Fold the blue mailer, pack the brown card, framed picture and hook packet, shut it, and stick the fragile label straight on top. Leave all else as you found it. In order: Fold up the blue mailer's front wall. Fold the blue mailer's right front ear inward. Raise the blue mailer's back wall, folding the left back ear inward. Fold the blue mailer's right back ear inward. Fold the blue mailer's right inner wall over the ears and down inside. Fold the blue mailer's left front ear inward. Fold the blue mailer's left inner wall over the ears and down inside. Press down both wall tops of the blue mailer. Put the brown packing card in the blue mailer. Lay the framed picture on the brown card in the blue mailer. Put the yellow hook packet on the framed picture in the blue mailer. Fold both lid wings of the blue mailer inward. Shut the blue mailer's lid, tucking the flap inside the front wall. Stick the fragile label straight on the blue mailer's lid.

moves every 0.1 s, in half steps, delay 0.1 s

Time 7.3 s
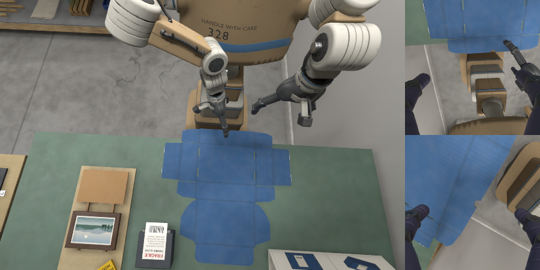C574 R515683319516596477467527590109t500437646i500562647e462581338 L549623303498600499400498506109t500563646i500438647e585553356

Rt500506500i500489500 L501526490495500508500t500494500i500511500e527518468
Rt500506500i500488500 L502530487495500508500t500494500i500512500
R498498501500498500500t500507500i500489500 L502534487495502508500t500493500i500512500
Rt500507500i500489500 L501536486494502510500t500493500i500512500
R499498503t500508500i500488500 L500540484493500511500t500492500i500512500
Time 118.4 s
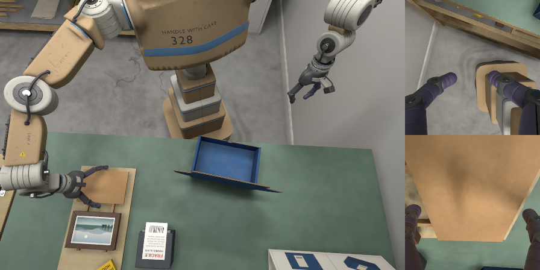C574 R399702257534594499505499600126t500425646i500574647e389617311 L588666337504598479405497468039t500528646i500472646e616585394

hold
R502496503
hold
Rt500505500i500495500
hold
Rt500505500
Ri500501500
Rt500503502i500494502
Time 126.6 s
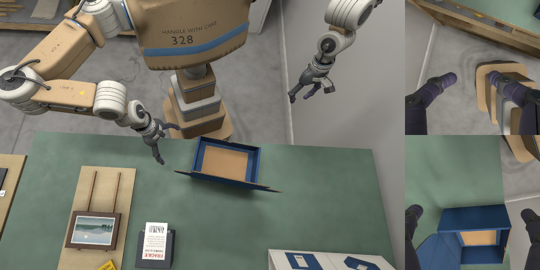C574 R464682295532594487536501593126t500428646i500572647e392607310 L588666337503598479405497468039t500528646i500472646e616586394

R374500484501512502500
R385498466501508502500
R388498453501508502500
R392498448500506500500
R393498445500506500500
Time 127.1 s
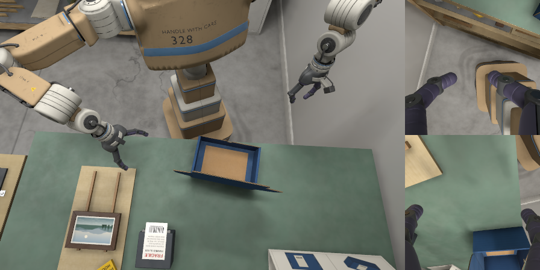C574 R432682288531594485544500590126t500428646i500572647e368611327 L588666337504598479405497468039t500528646i500472646e616586394

R393498445499508503500
R397498445499508503500
R397496445498508501500
R397496445498506501500
R396496446499506503500
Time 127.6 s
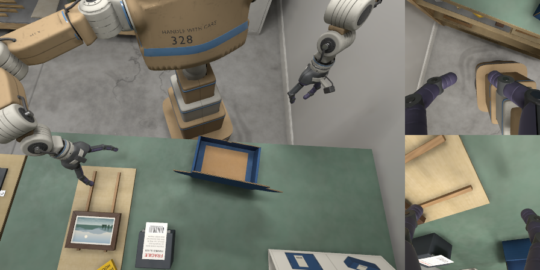C574 R404682273531594484549499587126t500428646i500572647e363613334 L588666337504598479405497468039t500528646i500472646e616586394

R405496450499506503500e522488471
R417496454498506504500e529482466
R435494462498506504500
R454496474
R465496481
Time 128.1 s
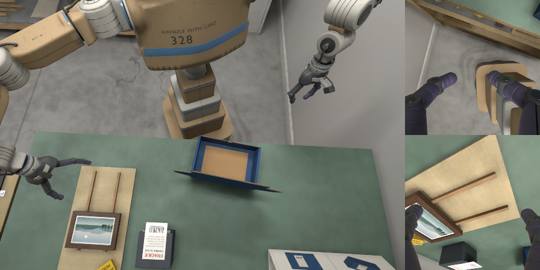C574 R382682262530594482553499585126t500428646i500572647e368610328 L588666337504598479405497468039t500528646i500472646e616585394

R471496482499502503500
R478496487e526488473
R490496494498502501500e513492490
hold
hold
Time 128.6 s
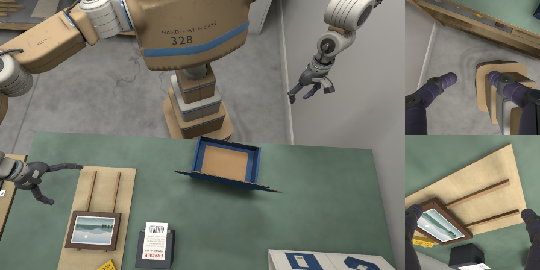C574 R376682258529594482554500584126t500428646i500572647e374608322 L588666337504598479405497468039t500528646i500472646e616585394

hold
B499498503
B495492510
B491484521
B486476532
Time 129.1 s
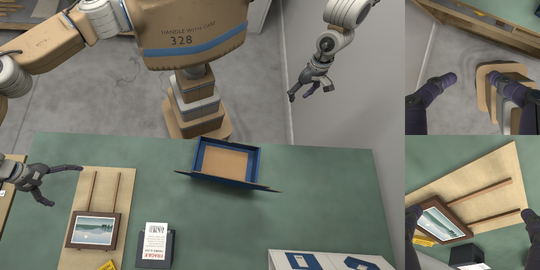C574 R377682256529594482552500585126t500428646i500572647e373608321 L588666339504598480406497466039t500528646i500472646e614585396

B482469541
B478462551
B476456559
B474452564
B473450565
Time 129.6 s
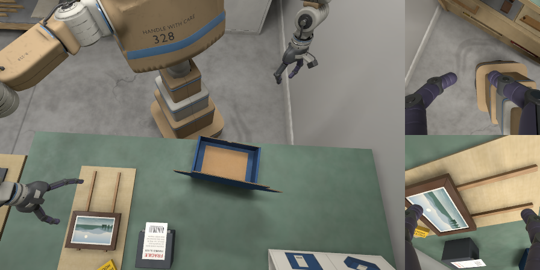C574 R382682242532594487537500593126t500428646i500572647e368608307 L576666361507598480413497450039t500528646i500472646e595585419

B473450565
B473450566
B474453562
B477458556
B480463549
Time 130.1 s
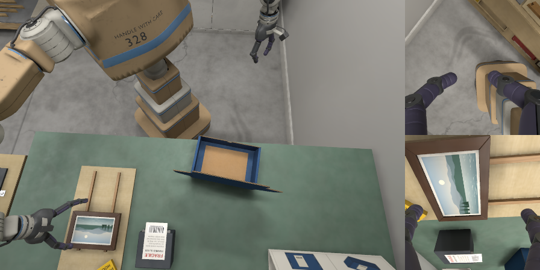C574 R394682225534594495514500599126t500428646i500572647e366608284 L554666385512598483427497431039t500528646i500472646e559586447

B483471539
B487478529
B492485519
hold
hold
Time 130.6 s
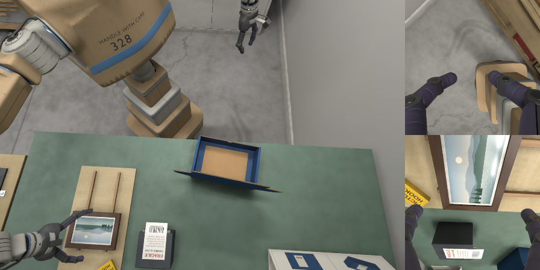C574 R401682217534594499503500600126t500428646i500572647e366608272 L542666395514598484436497424039t500528646i500472646e537586458

hold
hold
hold
hold
hold
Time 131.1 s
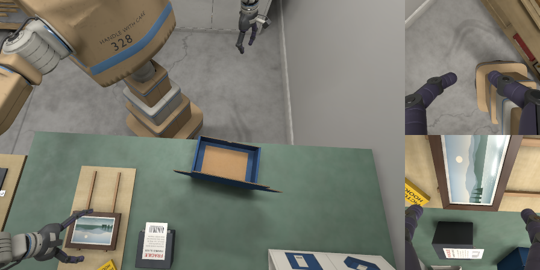C574 R401682218534594499503500600126t500428646i500572647e366608271 L542666395514598484435497424039t500528646i500472646e536586458

hold
hold
hold
R498502504t500499501i500501500
R488528503t500498501i500502500
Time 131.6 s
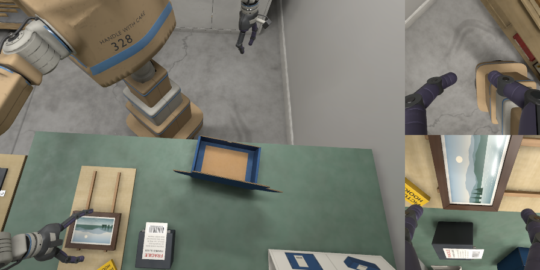C574 R401682218534594499503500600126t500428646i500572647e366608271 L542666395514598484435497424039t500528646i500472646e536586458

R480554502500502500500t500498500
R482564501
R490556503
R498550504
R498542504
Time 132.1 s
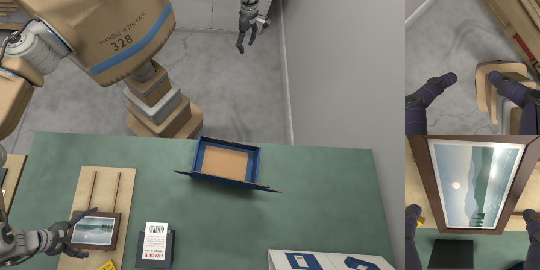C574 R398697217534594499504499600126t500426646i500574647e365614271 L542666395514598484435497424039t500528646i500472646e536586458

R499524503
R499506503
hold
hold
hold
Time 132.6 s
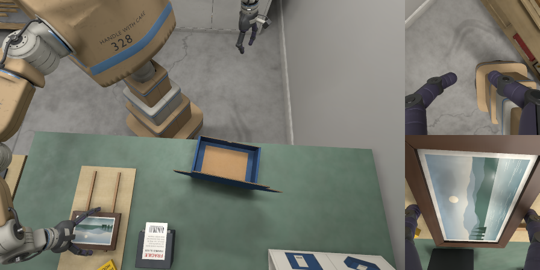C574 R398702217534594499504500600126t500426646i500574647e365618271 L542666395514598484435497424039t500528646i500472646e536586458

hold
Rt500506500i500495500
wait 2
Ri500499500
Rt500506502i500490503
Rt500513504i500478505
Rt500518504i500470505
Rt500518504
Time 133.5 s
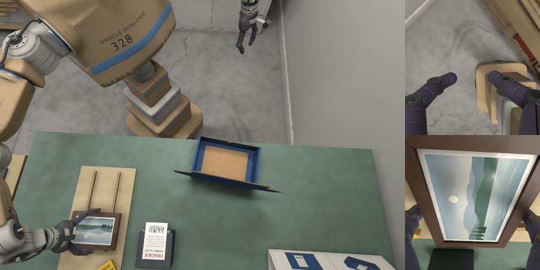C574 R398702217534594499504500600121t500432646i500569647e365618271 L542666395514598484435497424039t500528646i500472646e536586458

Rt500519503i500471504
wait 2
Rt500518503
R500480504
R500452504
R509432515
R527428537
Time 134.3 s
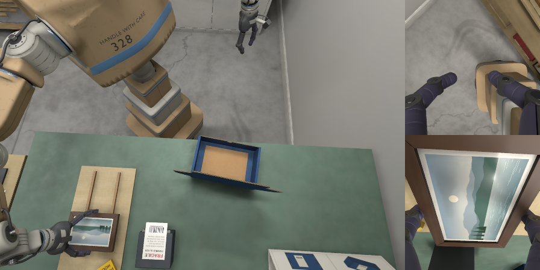C574 R398696217534594499504500600119t500432647i500568647e365616271 L542666395514598484435497424039t500528646i500472646e536586458

R546444561
R563466581
R572482594
R576488597
R575490595502500499500
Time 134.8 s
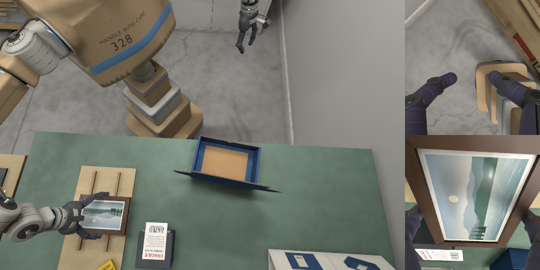C574 R412686235534594498504501600119t500432647i500568647e353612275 L542666395514598484435497424039t500528646i500472646e536586458

R577490598
R575490599e527490491 Le501500497
R577490598502500499500e541484487
R575490595
R576490597
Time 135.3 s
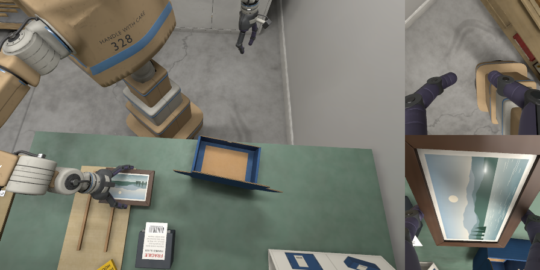C574 R433685259534594497505501600119t500432647i500568647e356611274 L542666395514598484435497424039t500528646i500472646e536585458

R573488596
R574488598
R574490593
R575490595502500499500e607482499
R575490595e612480508
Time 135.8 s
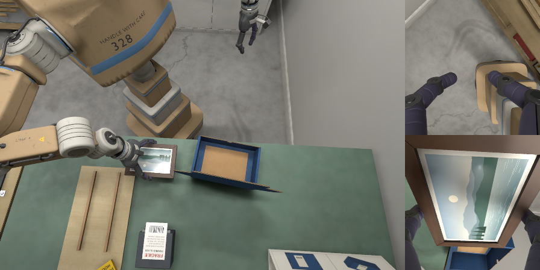C574 R453683283534594498505501600119t500432647i500568647e376608270 L542666395514598484435497424039t500528646i500472646e536585458

R575488595e619480520
R565490585
R548490565
R531494544
R524494532
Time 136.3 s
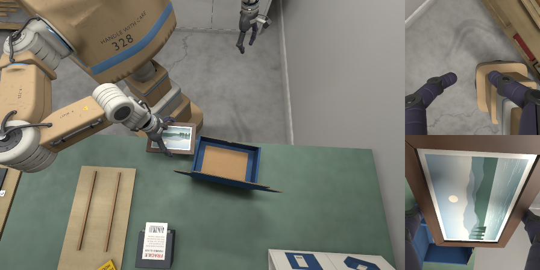C574 R470682303534594498505500600119t500432647i500568647e403604274 L543666395514598484435497424039t500528646i500472646e536585458

R522494529
R521494527
R520494530
R520494530
R516494523
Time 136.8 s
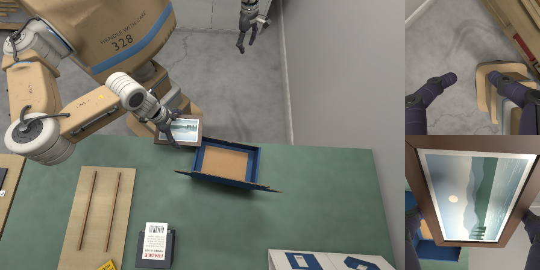C574 R476681311534594498505500600119t500432647i500568647e413603278 L542666395514598484435497424039t500528646i500472646e536585458

hold
hold
R496496500
hold
B501504498
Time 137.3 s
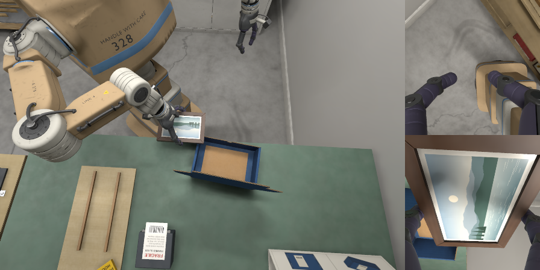C574 R478681313534594498505500600119t500432647i500568647e416603280 L542666395514598484435497424039t500528646i500472646e536585458

B504514492
B509528485
B514541479
B517551474
B518555471
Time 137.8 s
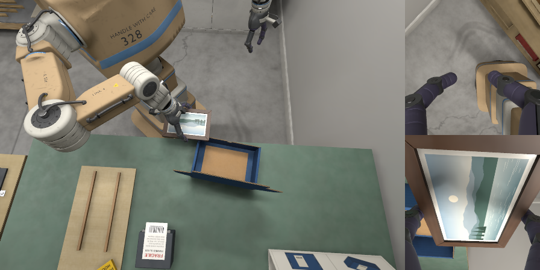C574 R485681318534594497510500600119t500432647i500568647e421603286 L554666397513598484432497427039t500528646i500472646e548586460

B517553471
B515546475
B511536482
B507521490
hold
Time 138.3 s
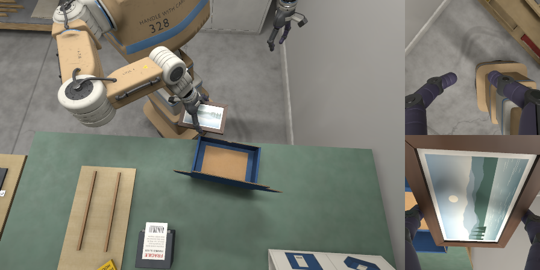C574 R500681326533594494519500598119t500432647i500568647e432603300 L575666399511598482426496433039t500528646i500472646e575585461

hold
hold
hold
hold
hold
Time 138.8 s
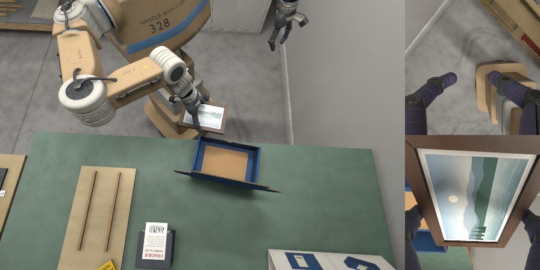C574 R500681325534594494519500598119t500432647i500568647e434603301 L575666398511598482426497433039t500528646i500472646e577585461

hold
hold
R508498474
R523498445
R533500422
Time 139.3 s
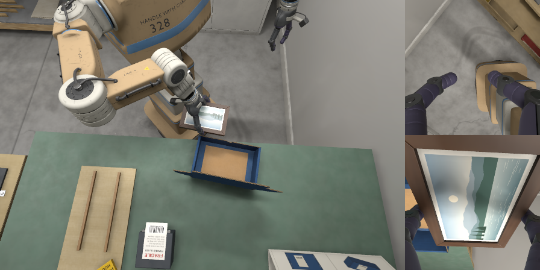C574 R501681322534594494519500598119t500432647i500568647e433603301 L575666398511598482426497433039t500528646i500472646e577585461

R537500413
R538500408
R540500406
R539500409
R539500409
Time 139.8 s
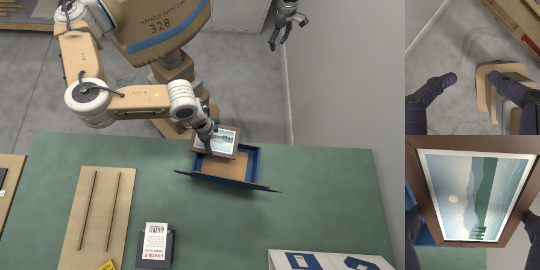C574 R511682298533594495518499598119t500432647i500568647e434606301 L575666398512598482426497433039t500528646i500472646e577585461

R536506423
R533514443
R524526462
R516536479
R507548491
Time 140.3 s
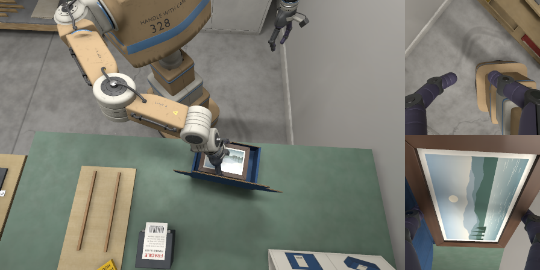C574 R520687282533594494518499598119t500432647i500568647e446609306 L575666398512598482426497433039t500528646i500472646e577585461

R502552499
R498552504
R495546503
R497536502
R497524502i500470504
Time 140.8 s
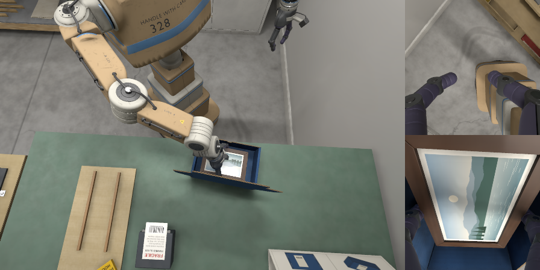C574 R521701281533594494519500598119t500432647i500568647e449618308 L575666398511598482426497433039t500528646i500472646e577585461

R495512503
hold
R497496502
hold
hold
hold
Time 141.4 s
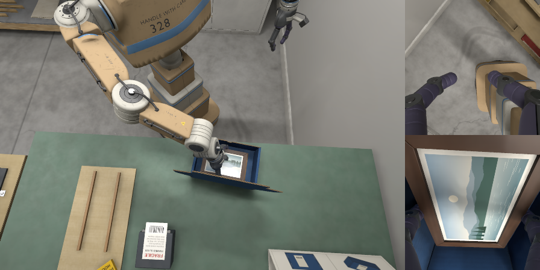C574 R521704281534594494519500598119t500432647i500568647e450620309 L575666398511598482426497433039t500528646i500472646e577585461

hold
R494496501
R491496501
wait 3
Rt500510502i500483503
Rt500501500i500498500
Rt500498500i500502500
Rt500498500
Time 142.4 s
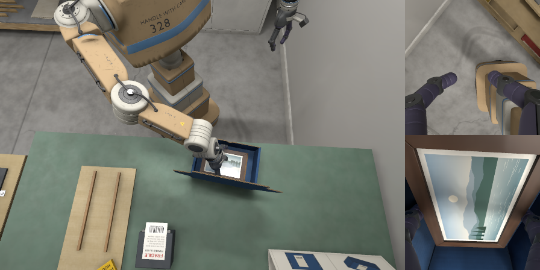C574 R520704281534594494519500598121t500432646i500569647e449620308 L575666398511598482426497433039t500528646i500472646e577585461

Ri500501501
hold
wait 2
R495488503t500499500
R495466503
R497442502i500499500
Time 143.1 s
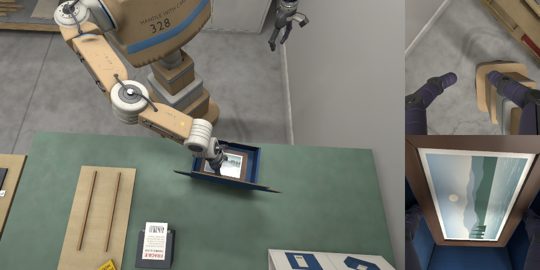C574 R520703281534594494519500598125t500430647i500572647e449620308 L575666398511598482426497433039t500528646i500472646e577585461

R497426502i500498500
R496424505e500450500
R496434505
R495456503t500499500i500501500
R497476502
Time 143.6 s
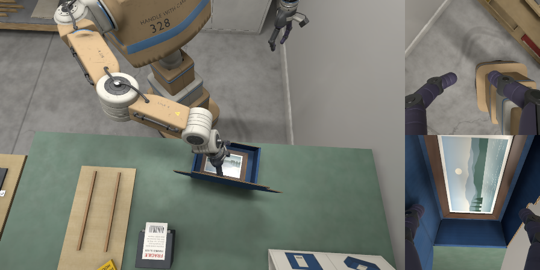C574 R520687281534594493519500598123t500429647i500569647e447609307 L575666398511598482426497433039t500528646i500472646e577585461

Ri500502499
Rt500499499
hold
hold
R462498514500508500500t500504500i500495500
R427494525499516498500t500513500i500488500
